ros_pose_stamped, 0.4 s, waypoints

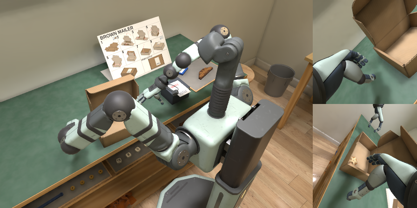R 368 48 912, 0 1 -100, 50 87 1, 81, tips 12 -20 98, 18 98 99, 4 98 100, -11 99 97. L 451 373 911, 12 -27 -96, -93 31 -20, 40, tips 12 -13 104, 17 -66 105, 3 -65 105, -10 -65 103. Base. Camera -259 632 1753, 51 -51 -70, -70 -72 1
right_pose: {position: {x: 0.3683, y: 0.0483, z: 0.9116}, orientation: {x: -0.257, y: -0.966, z: -0.004, w: 0.001}}
right_gripper: {position: 0.0806}
right_thumb: {thumb_x: 0.0124, thumb_y: -0.0196, thumb_z: 0.0982}
right_index: {index_x: 0.0177, index_y: 0.0980, index_z: 0.0988}
right_middle: {middle_x: 0.0035, middle_y: 0.0979, middle_z: 0.1002}
right_ring: {ring_x: -0.0106, ring_y: 0.0986, ring_z: 0.0970}
left_pose: {position: {x: 0.4512, y: 0.3734, z: 0.9108}, orientation: {x: 0.568, y: -0.810, z: 0.144, w: 0.028}}
left_gripper: {position: 0.0397}
left_thumb: {thumb_x: 0.0123, thumb_y: -0.0131, thumb_z: 0.1041}
left_index: {index_x: 0.0175, index_y: -0.0655, index_z: 0.1052}
left_middle: {middle_x: 0.0032, middle_y: -0.0653, middle_z: 0.1051}
left_ring: {ring_x: -0.0104, ring_y: -0.0655, ring_z: 0.1027}
base: {forward: 0.0000, left: 0.0000, turn_left: 0.000}

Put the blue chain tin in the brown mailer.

right_pose: {position: {x: 0.4101, y: -0.0900, z: 0.9274}, orientation: {x: -0.149, y: -0.989, z: -0.004, w: 0.003}}
right_thumb: {thumb_x: 0.0124, thumb_y: -0.0192, thumb_z: 0.0985}
right_index: {index_x: 0.0177, index_y: 0.0989, index_z: 0.0983}
right_middle: {middle_x: 0.0036, middle_y: 0.0980, middle_z: 0.1001}
right_ring: {ring_x: -0.0106, ring_y: 0.0985, ring_z: 0.0969}
left_pose: {position: {x: 0.4512, y: 0.3736, z: 0.9107}, orientation: {x: 0.568, y: -0.810, z: 0.144, w: 0.027}}
left_gripper: {position: 0.0394}
left_thumb: {thumb_x: 0.0127, thumb_y: -0.0136, thumb_z: 0.1040}
left_middle: {middle_x: 0.0031, middle_y: -0.0652, middle_z: 0.1051}
left_ring: {ring_x: -0.0105, ring_y: -0.0658, ring_z: 0.1026}
base: {forward: -0.0001, left: 0.0002, turn_left: 0.000}
